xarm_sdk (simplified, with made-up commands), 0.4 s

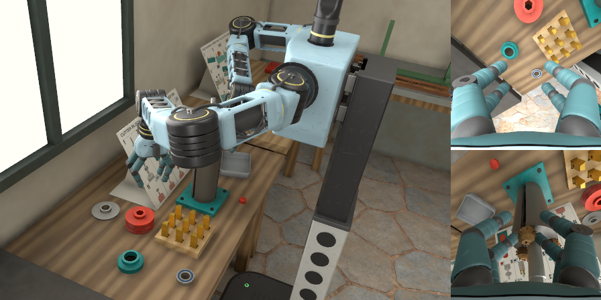R 285 -7 244, 21 -10 -97, 44 90 0, 38, tips 19 -27 131, 19 27 131, -19 19 130, -19 -18 130. L 381 287 281, 0 0 -100, -64 -77 0, 50, tips 19 33 131, 19 -33 131, -19 -33 131, -19 33 131. Base. Camera -81 1073 954, 26 -80 -53, -92 -37 11
right.set_servo_cartesian([285.1, -7.3, 244.4, 179.9, 13.3, 154.0])
right.set_gripper_position(288)
right.move_thumb(18.6, -27.0, 131.3)
right.move_index(18.6, 27.0, 131.3)
right.move_middle(-18.6, 19.4, 130.2)
right.move_ring(-18.6, -18.3, 130.2)
left.set_servo_cartesian([380.6, 287.0, 281.3, 179.9, -0.2, -40.0])
left.set_gripper_position(381)
left.move_thumb(18.6, 33.1, 131.2)
left.move_index(18.6, -33.2, 130.5)
left.move_middle(-18.6, -33.3, 130.5)
left.move_ring(-18.6, 33.1, 131.4)
base.move(0.0, 0.0, 0.0)

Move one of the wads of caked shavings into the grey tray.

right.set_servo_cartesian([273.4, -25.2, 275.4, 180.0, 12.5, 150.7])
right.set_gripper_position(285)
right.move_thumb(18.6, -26.7, 131.2)
right.move_index(18.6, 26.7, 131.2)
right.move_middle(-18.6, 2.9, 124.4)
right.move_ring(-18.6, -1.9, 124.3)
left.set_gripper_position(386)
left.move_thumb(18.6, 33.4, 130.5)
left.move_index(18.6, -33.6, 130.5)
left.move_middle(-18.6, -33.6, 130.5)
left.move_ring(-18.6, 33.0, 131.5)
base.move(0.0, 0.1, 0.0)
